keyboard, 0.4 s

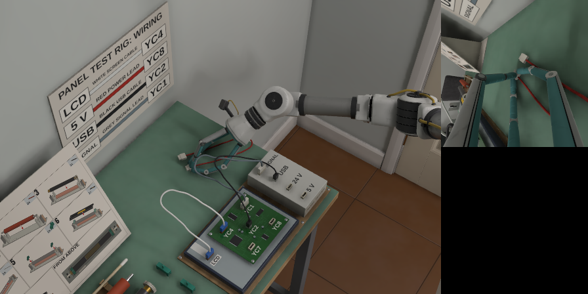R -72 1424 1093, -77 56 -30, 52 83 20, 5, tips 0 0 197, 14 4 198, -12 4 199. Base. Camera 1437, 0 78 63, 100 0 0

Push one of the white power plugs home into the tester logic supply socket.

> r6 s1 thumb 0 1 0 index -4 0 -1 middle 5 0 -2
